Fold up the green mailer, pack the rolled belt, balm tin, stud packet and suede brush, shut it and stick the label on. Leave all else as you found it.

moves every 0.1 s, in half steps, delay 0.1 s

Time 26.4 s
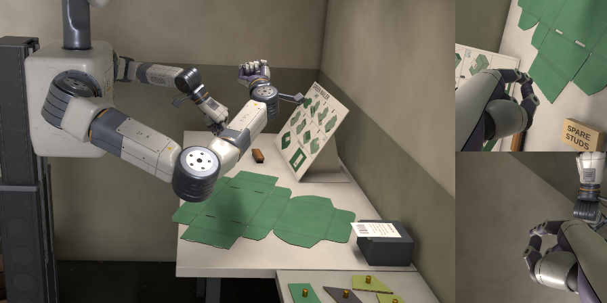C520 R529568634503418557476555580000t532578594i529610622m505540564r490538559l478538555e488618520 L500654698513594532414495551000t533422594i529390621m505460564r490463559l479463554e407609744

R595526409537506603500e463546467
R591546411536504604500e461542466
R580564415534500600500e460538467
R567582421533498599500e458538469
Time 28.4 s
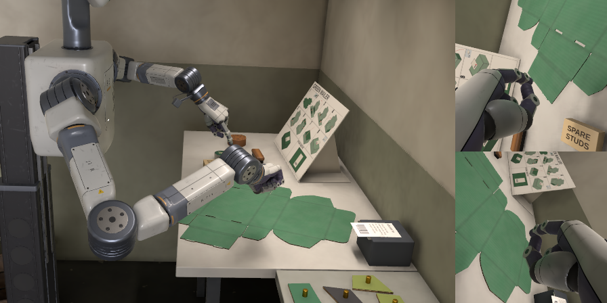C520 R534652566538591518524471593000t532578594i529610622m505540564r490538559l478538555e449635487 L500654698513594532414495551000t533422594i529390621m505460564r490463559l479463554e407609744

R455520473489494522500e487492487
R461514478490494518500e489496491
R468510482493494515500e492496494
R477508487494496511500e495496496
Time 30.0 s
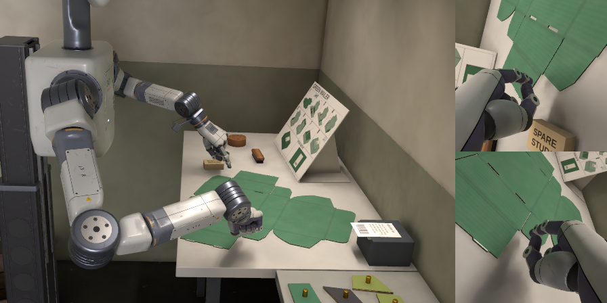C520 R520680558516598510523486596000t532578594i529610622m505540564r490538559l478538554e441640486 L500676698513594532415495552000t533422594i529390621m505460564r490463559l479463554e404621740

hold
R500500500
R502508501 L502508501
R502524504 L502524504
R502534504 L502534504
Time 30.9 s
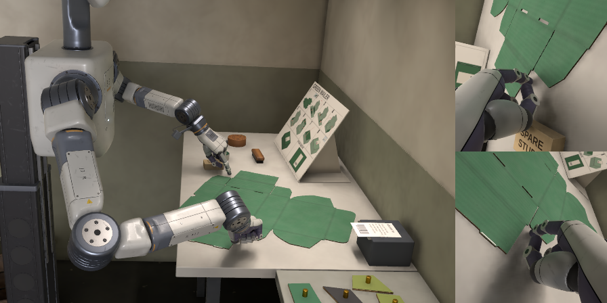C520 R520686559517598510523486596000t532578594i529610622m505540564r490538559l478538555e440642488 L500683698513594532415494552000t533422594i529390621m505460564r490463559l479463554e403625738

hold
Li501501500
hold
hold
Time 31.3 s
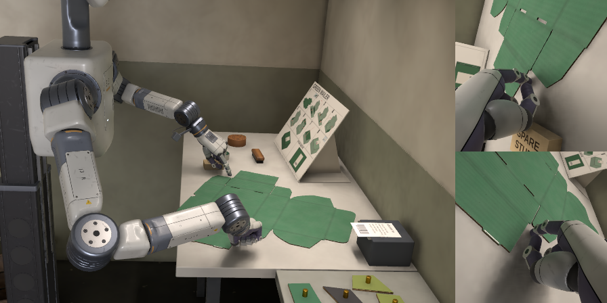C520 R520687559517598511523486596000t532578594i528611621m505540564r490538559l478538555e440643489 L500683698514594531415496552000t533422594i528389621m505460564r490463559l479463554e403626738

R499504507 L504504495500498503500i502501501
R496502512 L506502489
R493500518i501498500 L508502484
R490500515499498502500 L508500484i502501500
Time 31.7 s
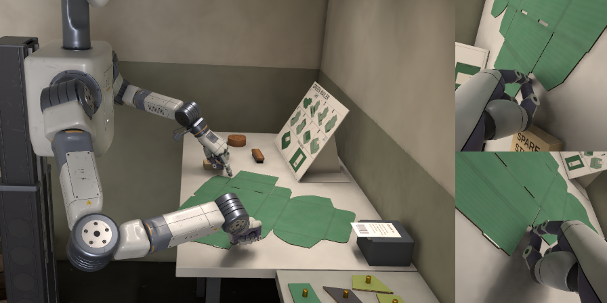C520 R520687560517598511523486596000t532578594i528611621m505540564r490538559l478538555e440643489 L501683697514594531414496551000t533422594i528390622m505460564r490463559l479463554e403627737

R482500503 L505502484i503500500
R469500490500496500500i501498501 L505502484
R450500485498494499500i501499501 L515502481502498501500
R435502488500490500500 L531502478502496501500i502499499
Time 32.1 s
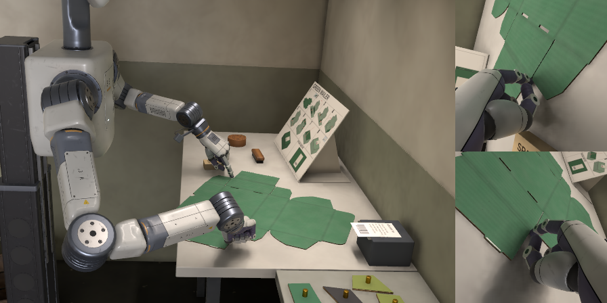C520 R515687560517598511521486597000t532578594i529609621m505540564r490538559l478538555e438642488 L502683694514594531414496551000t533422594i529391622m505460564r490463559l479463554e405631735

R420502499499488502500 L555504477502492501500
R413502512499488502500 L579504476502490501500
R416502530500490500500 L596502475500488503500
R429502543500490500500i501500500 L600502473500488503500
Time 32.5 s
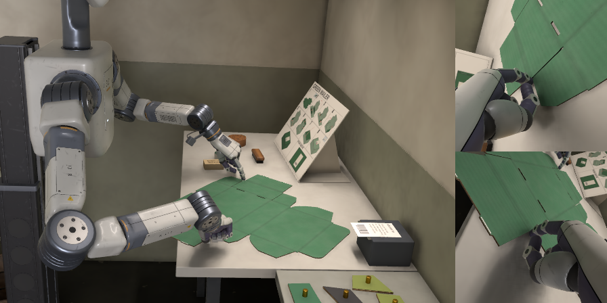C520 R499687561516598511514486598000t532578594i529609622m505540564r490538559l478538554e429638481 L514683689512594532411496546000t533422594i530390621m505460564r490463559l479463554e415640729

R443502554499492502500 L601502471502488501500
R455502561499494502500 L599504470503488500500i500499500
R463502568i501501500 L596504468500488500500
R471502570500498500500 L592504467500490500500
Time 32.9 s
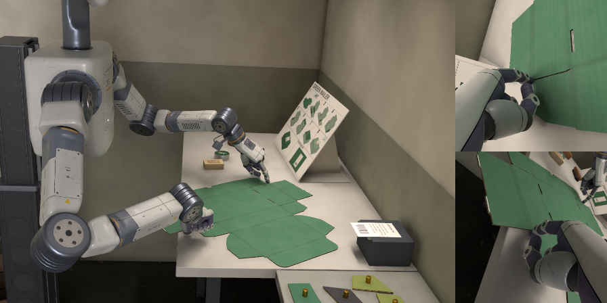C520 R487687572515598512509486599000t532578594i529609622m505540564r490538559l478538555e426639482 L534683684509594533408495538000t533422594i529390621m505460564r490463559l479463554e434648716

R480502569500498500500 L583502467502492501500
R485502565 L573502467503492500500
R490502556 L561502470i501501500
R494502549i500501500 L553502473
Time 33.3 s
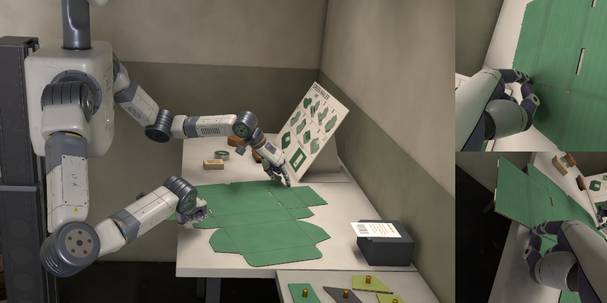C520 R483687586515598513508486599000t532578594i529610622m505540564r490538559l478538555e428648489 L550683677506594534406495532000t533422594i529390621m505460564r490463559l479463554e449649704

R496502543i500501499 L543502479
R501502537 L536504481
R501500534i500501499 L531504481
R502500530i500499500 L527504483
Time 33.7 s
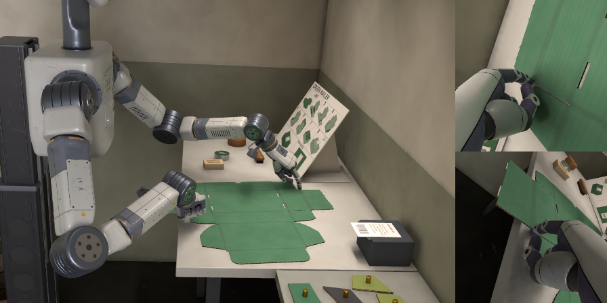C520 R482687594515598513508486599000t532578594i529611621m505540564r490538559l478538555e430654496 L558683672507594534405495532000t533422594i529391621m505460564r490463559l479463554e457647697

R502502520 L519502490i501499499
R501502508
hold
Ri500499501 L499502502i501500500
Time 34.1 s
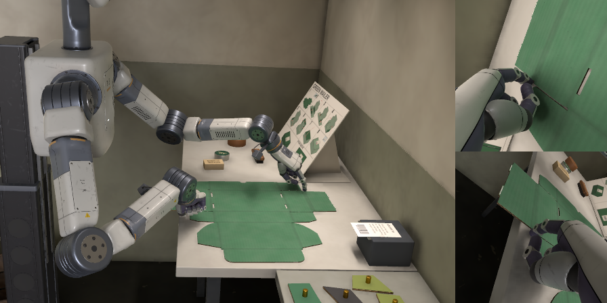C520 R482687597515598513508486599000t532578594i529610621m505540564r490538559l478538555e432656500 L561683670507594534405495532000t533422594i529391621m505460564r490463559l479463554e460646694

Li500501501
R507490501 L495490509499506504500
R518470500e518502510 L487470523498516509500i500501501
R544464510499502502500 L470462540497530513500i500499500
R573478524497504503500i500501500 L448474548495546519500i500499500
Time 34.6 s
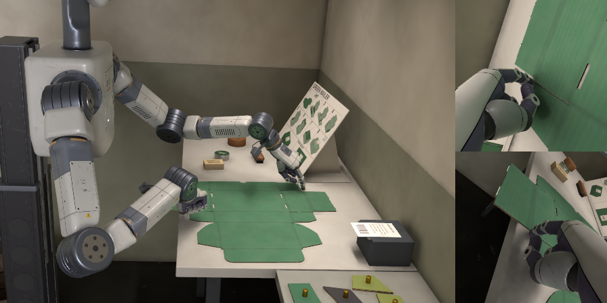C520 R484685597515598513508486599000t532578594i529609622m505540564r490538559l478538555e433656501 L560681672506594533407493537000t533422594i529391622m505460564r490463559l479463554e460645696

R599490534497504503500 L433488554494556526500
R605496539497502503500 L427494554493558528500
R608496539497504503500 L427492554493560528500
R606496538 L426494553493560528500
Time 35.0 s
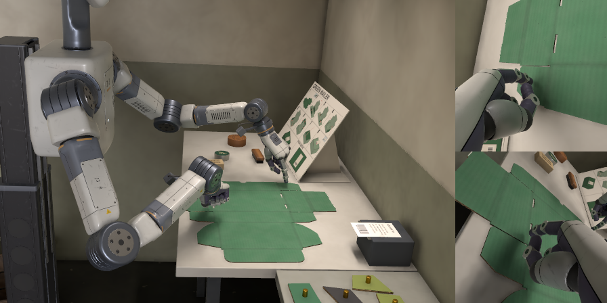C520 R501681603513599511511488599000t532578594i529610622m505540564r490538559l478538555e447657511 L548677682502596529427482566000t533422594i529390622m505460564r490463559l479463554e455640709

R606496538499504502500 L427496551493558528500
R603496538499504502500 L430502548494556526500
R597502536499504502500 L446512538495544522500
R584512530499504502500 L469528522497524513500
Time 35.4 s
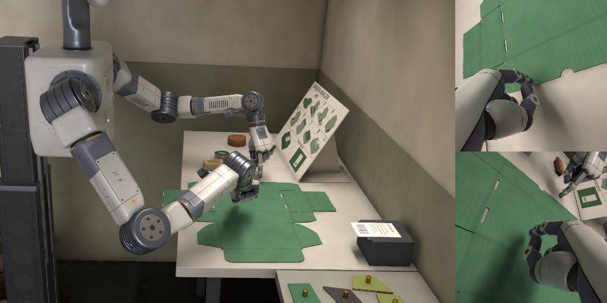C520 R522681611511599509513489598000t532578594i529610622m505540564r490538559l478538555e463654524 L533676692496597525463475590000t533422594i529390622m505460564r490463559l479463554e451635717

R559520520 L490532500
R529520508 L500522484
R509522502 L502506481
R498530499
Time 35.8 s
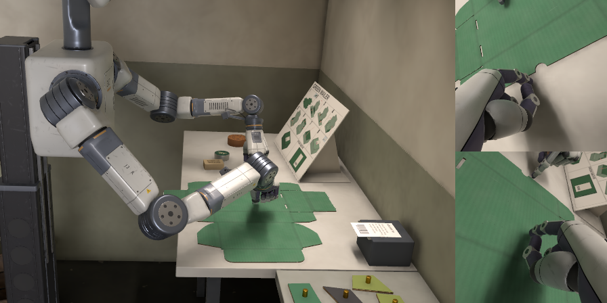C520 R535684615509599509515490598000t532578594i529610622m505540564r490538559l478538555e470650533 L529681694493597524475475593000t533422594i529391622m505460564r490463559l479463554e450636717

R498528499
R500518500i500501499 L500504500i500499499
L501506498
Ri499499500 L501510496i501498499
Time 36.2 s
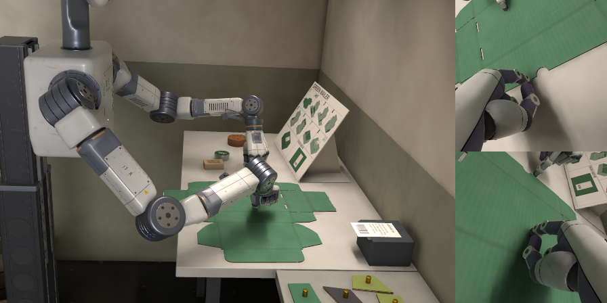C520 R535686615511599510515488598000t532578594i529612621m505540564r490538559l478538555e469651533 L529681692493597525474474593000t533422594i528391622m505460564r490463559l479463554e451636717

R499514504i499497501 L501514496493502499500
L501520498481502495500
R499514504i499497501 L500528503472500493500
Ri500497501 L499530504465500492500i502494498
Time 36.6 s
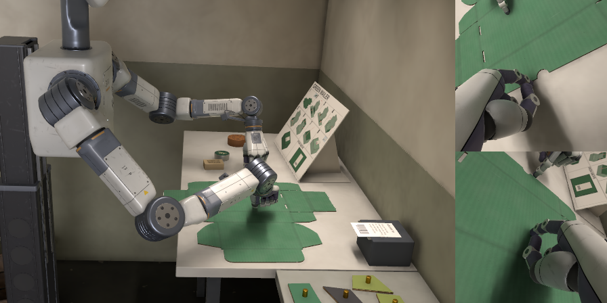C520 R535687615511599511515487598000t532578594i529611621m505540564r490538559l478538555e469652534 L529682691495598518475481595000t533422594i528395623m505460564r490463559l479463554e450637717

R500514503 L499532504464500491500i502493497
Ri500497501 L500534503464500491500i502492497
Ri500497502 L500532500464500491500i502491497
Ri500497502 L500532497464500491500i502492497
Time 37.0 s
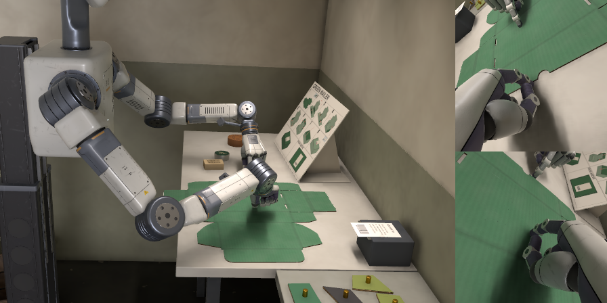C520 R535686616511599512515487598000t532578594i529610621m505540564r490538559l478538555e469652534 L529686692502600492474508596000t533422594i528395622m505460564r490463559l479463554e445641717

L502530494466500491500i502491497
Ri500498501 L501526493471502492500i502490496
L502518491475502493500
Ri500499500 L502512491479500494500i503489496
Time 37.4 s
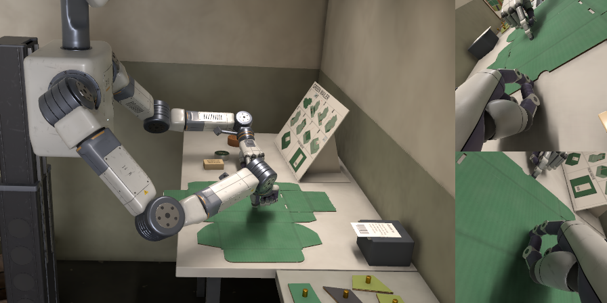C520 R535686616511599512515487598000t532578594i528609622m505540564r490538559l478538555e469652534 L529690692509594468475533591000t533422594i528395622m505460564r490463559l479463554e445644713

L503506490483500496500
L503502490487502497500i503487496
L505496491490502497500i503487495
L504494488485500496500i503485494
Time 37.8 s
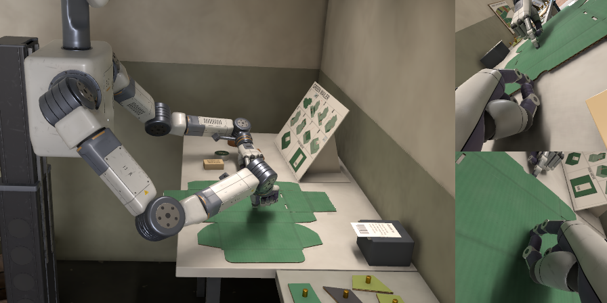C520 R535686616511599512515487598000t532578594i529610621m505540564r490538559l478538555e469652534 L529691691512589456477546586000t533422594i529395623m505460564r490463559l479463554e446646711

Ri501498501 L504494485483500496500i502485494
L504490483485500496500i502485493
L504488485i501486493
L503492490496500499500
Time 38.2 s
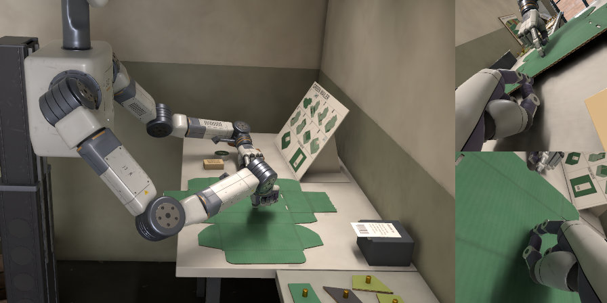C520 R535686616511599512515487598000t532578594i528611621m505540564r490538559l478538555e469652534 L529690689514584447478555581000t533422594i530389622m505460564r490463559l479463554e447646709

hold
Li501488493
Li501489493
Ri501496502 L504498493i501489493
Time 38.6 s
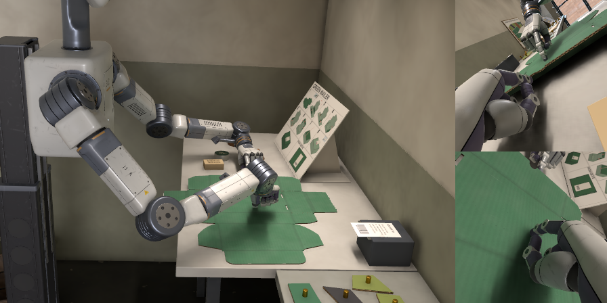C520 R535686616511599511515487598000t532578594i529611621m505540564r490538559l478538555e469652534 L529689688515583446478556580000t533422594i529388622m505460564r490463559l479463554e447647709

L505494484i501492494
L506488477498500499500i501492494
L508484471i502493494
L508482468
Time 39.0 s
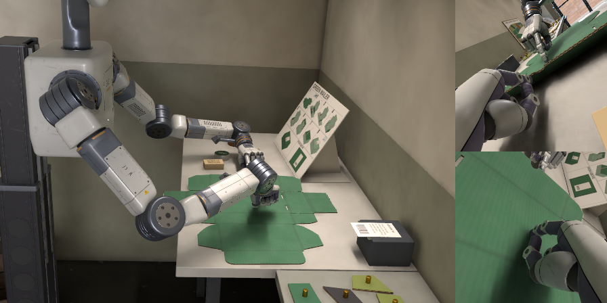C520 R535686616511599511515487598000t532578594i528610622m505540564r490538559l478538555e469652534 L530688687515582445479557579000t533422594i529388621m505460564r490463559l479463554e447647709

Ri502498501 L508480468502500501500i502493493
L506478471504500501500i501492493
L504478470509500502500
Ri501496501 L505476465512500504500i500494497
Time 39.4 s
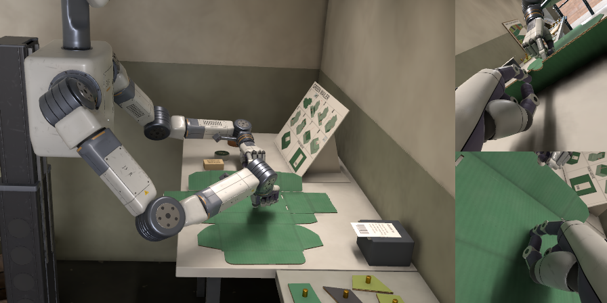C520 R535687616511599511515487598000t532578594i529611622m505540564r490538559l478538555e469652534 L531684681515583446479556580000t533422594i530386617m505460564r490463559l479463554e445649708

L507478459510500503500i500495499
L507484454i500497500
L506494445
Ri502497501 L507502438i499497500
